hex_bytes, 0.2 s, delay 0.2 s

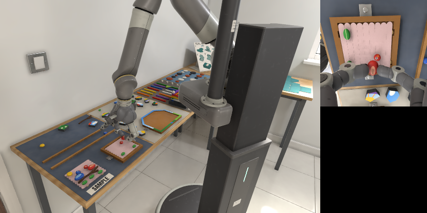R -142 563 785, -5 100 3, -79 -6 62, 13, tips 0 -20 158, 30 117 164, 0 16 161, -30 116 164. Base. Camera 1414, 2 45 89, 100 -4 0

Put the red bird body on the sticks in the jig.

8058027FC810802809FFF800800800800800800800800800800800800800800800
